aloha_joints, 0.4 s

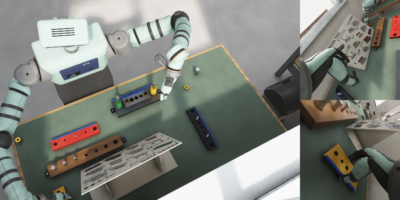R joints 75 58 -47 56 137 -90 -61, 654 -295 14, 24 1 -97, 0 100 1, 50, tips 13 7 105, 20 69 105, 5 69 105. L joints 93 103 -52 114 142 -80 26, 459 280 241, -3 -8 -100, -80 60 -3, 19, tips 13 -17 90, 14 -61 91, 5 -37 63. Torso joints 166. Base. Camera 882 -33 1229, -39 23 -89, 44 90 4
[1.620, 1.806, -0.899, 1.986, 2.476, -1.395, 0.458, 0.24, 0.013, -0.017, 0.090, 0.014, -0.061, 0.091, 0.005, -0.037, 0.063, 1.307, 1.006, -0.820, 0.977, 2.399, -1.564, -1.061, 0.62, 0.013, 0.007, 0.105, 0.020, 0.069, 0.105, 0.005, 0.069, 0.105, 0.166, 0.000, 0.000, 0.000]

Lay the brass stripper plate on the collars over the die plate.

[1.620, 1.815, -0.897, 1.993, 2.480, -1.393, 0.457, 0.24, 0.013, -0.017, 0.090, 0.014, -0.062, 0.092, 0.005, -0.037, 0.063, 1.341, 1.138, -0.798, 1.172, 2.455, -1.618, -0.894, 0.42, 0.015, 0.038, 0.099, 0.019, 0.052, 0.103, 0.004, 0.054, 0.101, 0.166, 0.000, 0.000, 0.000]
